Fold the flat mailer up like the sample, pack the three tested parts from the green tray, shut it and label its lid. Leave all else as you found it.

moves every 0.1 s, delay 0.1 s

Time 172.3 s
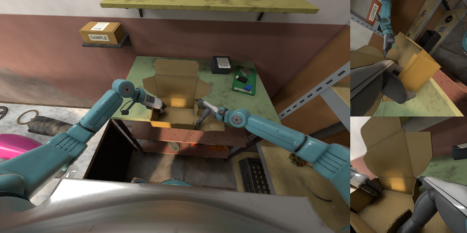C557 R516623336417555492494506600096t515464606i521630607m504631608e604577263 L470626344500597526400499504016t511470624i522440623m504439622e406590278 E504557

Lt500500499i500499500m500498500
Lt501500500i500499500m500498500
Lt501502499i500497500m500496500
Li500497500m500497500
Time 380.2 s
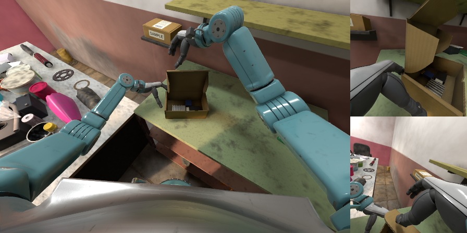C557 R493566367452588500471485594059t515510625i521584625m504584625e566562296 L482620359562571465451500413096t515512623i521399626m504394625e417586287 E504557

hold
hold
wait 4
R500501501
hold
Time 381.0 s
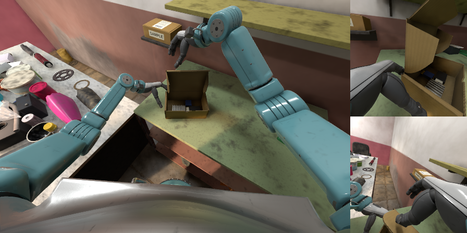C557 R493566367452588500471484595059t515510625i521584625m504584625e566563296 L482620359562571466451500413096t515512623i521399626m504394625e417586287 E504557

R500500500
hold
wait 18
R500502499499500500500t500503500i500497500m500497500 L500500498
R500505497498500499500t500504500i500495500m500495500 L501500497
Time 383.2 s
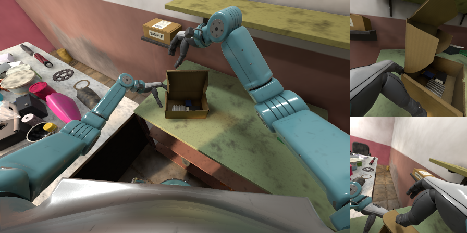C557 R493566367452588500471484595059t515510625i521584625m504583625e566563296 L482620359562571466451500413096t515512623i521399626m504394625e417586287 E504557

R500512490497501498500t500505500i500495500 L501500495
R501517484497501497500t500501500i500499500m501500500 L500500495
R501518477498502497500t500509499i500495499m500497499 L500500496i500495498
R501517473499503496500t501517498i500489499m500494499 Li500494498
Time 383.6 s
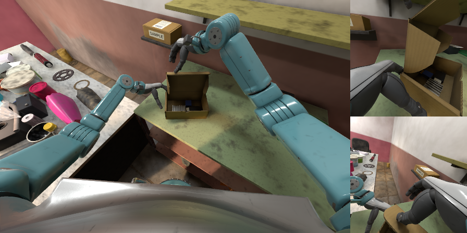C557 R493572362455589497472489595051t515514625i521579625m504580625e567565295 L482620357562571466451500413096t515512623i521398625m504394625e416587286 E504557

R500519472501504494500t501521496i500486498m500492499 Li500494498
R500521474502505493500t500494501i500503501m500501501
R500523477502506491500t499484502m500504501 Li500499500
R500525480503507490500t499479502i500509501 Li500501501
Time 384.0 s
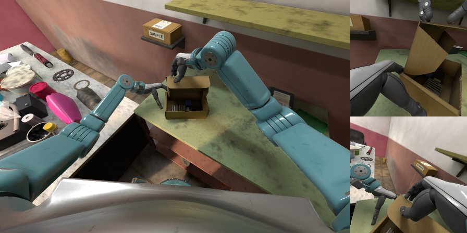C557 R494581350465594503479489597039t517522624i521575625m504576625e570574289 L482619357562571466451500413096t515512623i521393624m504394625e416587286 E504557

R500526485507508489500t498486500
R500526490510509489500t498491500
R500526495511509489500t498496500
R499525497510510490500t498499500
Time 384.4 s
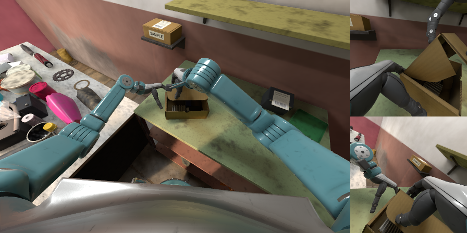C557 R495592345481597518489480597055t515508624i521578625m504578625e569579285 L483619357562571466451500413096t515512623i521395625m504394625e416587286 E504557

R499521497511509490500t498502500e492509495
R500518496513508491500t499504500e494508495
R500516496515507493500t499506500
R500516494516505496500t499507500
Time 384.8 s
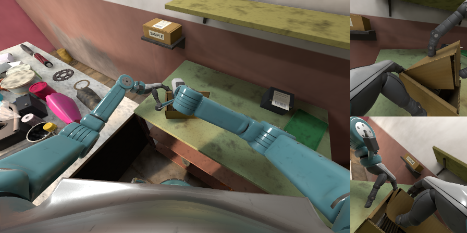C557 R495598344495594534497466594054t515509624i521578625m504578625e566582284 L483619357562571466451500413096t515512623i521395625m504394625e416587286 E504557

R500516493517503498500t499507500
R501515494516501499500t500507500
R501511497511500500500t501506500i500496500m500498500
R501507499506500500500t501506500i500495500m500497500 Li501499500
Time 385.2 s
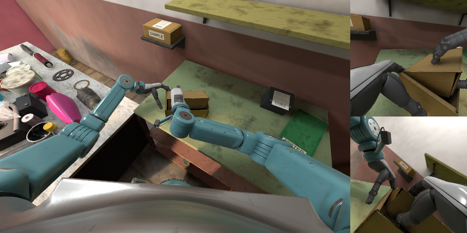C557 R495604342499584554499446584051t514512624i521578625m504579625e566588278 L482619357562571466451500413096t515512623i521394624m504394625e416587286 E504557

R500504501503500500500m500497499
R500502502
hold
hold
hold
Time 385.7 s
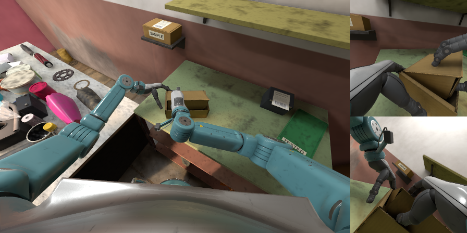C557 R495605342499582557499443582050t514512625i521577626m504577625e567589276 L482619357562571466451500413096t515512623i521393624m504394625e416587286 E504557

R500500501499500499500
R500500501496500499500 Li501501501
R500501502491500500500
R500501502486500500500e497492509 Li501502501
R499501502482499500500t500507499m500499500 Li500502501
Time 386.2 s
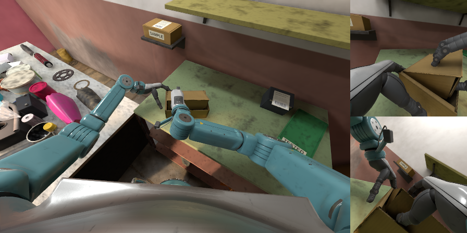C557 R495605342499585552499448585050t515512625i521577626m504577625e566588277 L482619357562571466451500413096t515512623i521393624m504394625e416587286 E504557

R499502503480499499500
R499503503480499499500
R499504503480500500500t500505500i500499500
R500505503479500500500t501504500 Li501502501
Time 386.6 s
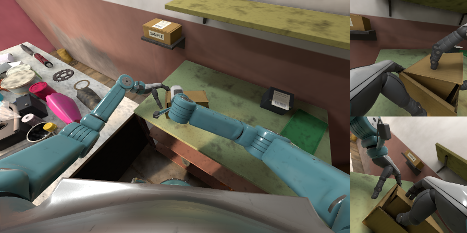C557 R495605342499596529498471596049t514512624i521575625m504577625e563584282 L482619357562571466451500413096t515512623i521393624m504394625e416587286 E504557

R500506503479500499500t501503500i500501500 Li501503501
R500507503480500499500t501502500i500502500m500501501
R500509503482500499500t500502500
R500509502487500500500t500502500
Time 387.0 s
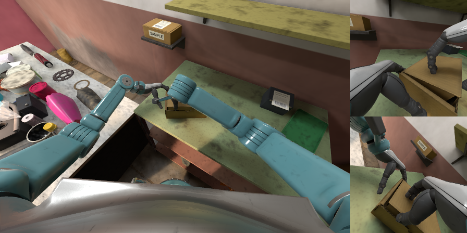C557 R495607342500600498498502600048t515512625i521574625m504576625e557580286 L482619357562571466451500413096t515512623i521395624m504394625e416587286 E504557

R500508501492500500500t500503499i500502500
R500505500t500502500i500504501m500503501
R500503500i500504501m500503500 Li500498500
Ri501505500
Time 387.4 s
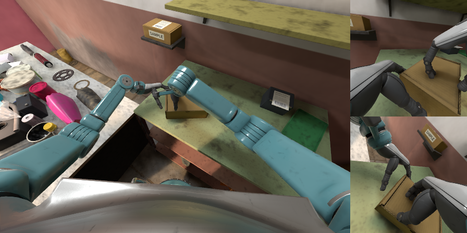C557 R495609342500599488498512599046t515515624i521575625m504576625e556579287 L482619357562571466451500413096t515512623i521397625m504394625e416587286 E504557

R500503500i501505500m500503500 Li500498499
R500500501500500500500i501506500
hold
Ri500504501
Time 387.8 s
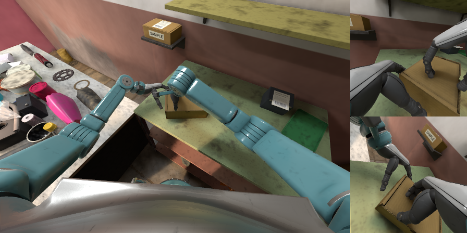C557 R495609342500599489498511599049t515515624i521579625m504579625e556579287 L483619357562571466451500413096t515512623i521395624m504394625e416587286 E504557

R500501500m500499500
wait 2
Ri500502500
R501503500i500501500
R501504500499500499500 L499501501
R501505499
hold
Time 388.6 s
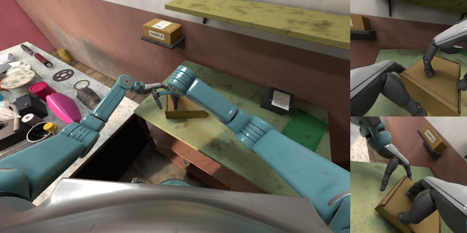C557 R495609342500599489498511599049t515515625i521579625m504579625e556579287 L482620357562571466451500413096t515512623i521394624m504394625e416587286 E504557

Ri500501500
hold
hold
R501505499i500500501 L500500500
hold
Ri500499500
L500501500499500500500
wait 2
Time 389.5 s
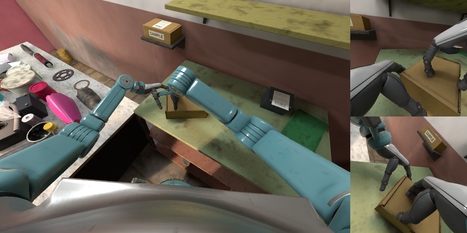C557 R495609342500599489498511599049t515515625i521579625m504579625e556580287 L482620357562571465451500413096t515512623i521394624m504394625e416587286 E504557

hold
L500500501
Ri499499501
Ri499498501
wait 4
Ri500498500
Ri500498499
hold
hold
hold
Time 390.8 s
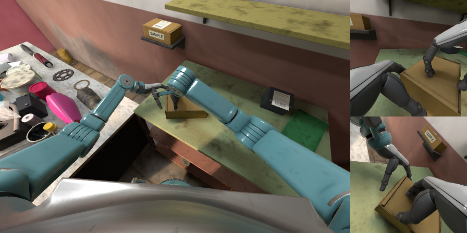C557 R494609342500599489498511599049t515515625i521579625m504578625e556580287 L482620357562571465451500413096t515512623i521394624m504394625e416587286 E504557

hold
L500500500
hold
hold
hold
Ri500497501
hold
hold
hold
hold
hold
Ri500497499
hold
hold
Ri499497500
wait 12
Ri500498501
hold
hold
Ri500498500
hold
Rt500505500i500493499m500495500 L500500501t500491501i500510501m500505500
Ri500494500 L500500502t500485501i500515501m500511500
R501503498t500505500m500495500 L500496504t500485501i500512501m500512500
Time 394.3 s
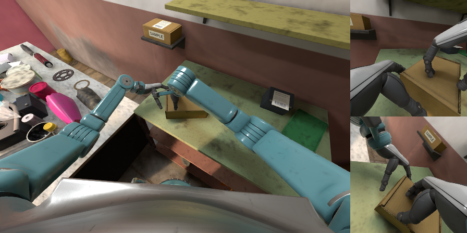C557 R495609342500599489498511599043t515517625i521575625m504576625e556580287 L482620357562571465451500413094t515507624i521400625m504396625e416587286 E504557

R501500499t500501500i500499500m500500501 L499489507t500488500i500497500m500512500
R501496500t500507499i500495499m500498500 L498481509t500487500m500512500
R501491500t501516497i499489498m500495499 L498473507501500501500t500487500m500512500
R505485501501501499500t501521495i499486497m500492498 L499471503503503503500t500488500m500512500
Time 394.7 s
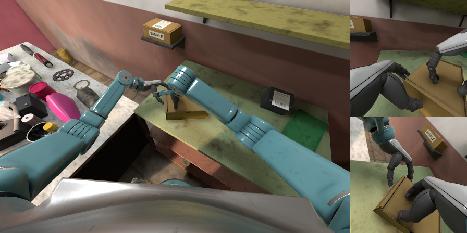C557 R495608341501599488498512599037t515521624i521571625m504574626e556579287 L482615359562571465451500413071t515492624i521402625m504410625e416585288 E504557

R515482503505503498500t499496501i500504501m500499500e515491506 L501477500506507506500t500491500m500512500
R529484505509505497500m500502501e528489505 L504485499508509508500t500498500m500505500
R541489507513507495500e535495499 L505490498510511510500t500499500m500505500
R548494508515508494500e536500492 L506491497510512510500t500501500i500503501m500501500
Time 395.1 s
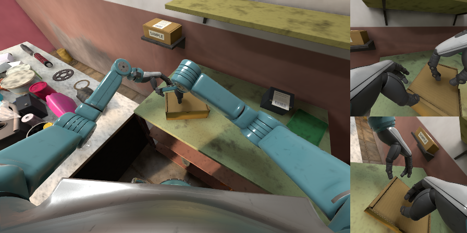C557 R501602343503600495502505600026t515527624i521568625m504570625e562576289 L482606360553578466444502417053t515480624i521400625m504424625e415580292 E504557

R549496509515509494500e536502489 L505492497510512510500t501489498i499511502m500505499
R549496509515509494500e534502487 L506492497510512511500t500499500i500505500m500502500
R549497509516509493500e531506483 L506493497511512511500t499500500i500508499
R549496509516508493500 L506492497511512510500i500507499
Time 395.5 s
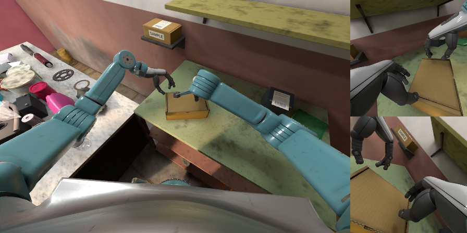C557 R525599348514597519516479596034t515522625i521571626m504571625e580577283 L484602359532591472428504431044t516476624i521408626m504428625e416575296 E504557

R549497509516508494500 L506492497510512510500i500510500
R549497510516509494500 L506492497510511510500i500512500
R549498509515509493500 L505493497509510510500i500512500
R549499504514508493500e527496482 L503495497507508508500t501494499i500503499m500502499
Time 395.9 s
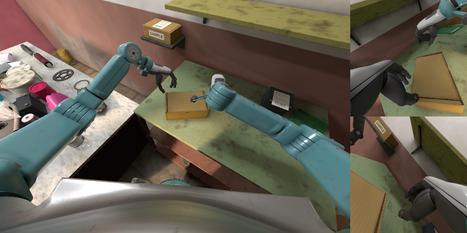C557 R547597353526588539524455586034t515522625i521571626m504571625e592578275 L485599358514598483417502444040t515479624i521421626m504427625e418571299 E504557

R549501496511508494500e528495479 L502497499504505504500t502480495i500508498m500506498
R548505488508508495500e528496475 Lt500501500i500501500m499500500
R548507482506507495500e527495472 Li500503501m500498501
R548508478505507495500e527493471 L500500500500500500500i500500501m500496501
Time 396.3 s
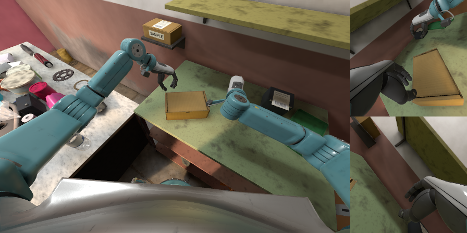C557 R565597352537580547529442576034t515522625i521571626m504571625e601576267 L486598358507599488413500450024t516468622i521427624m504431624e418570300 E504557

R548507478505508495500e525491471
R548508478505508495500e523489472
R548508478504507495500
R548508478504507495500
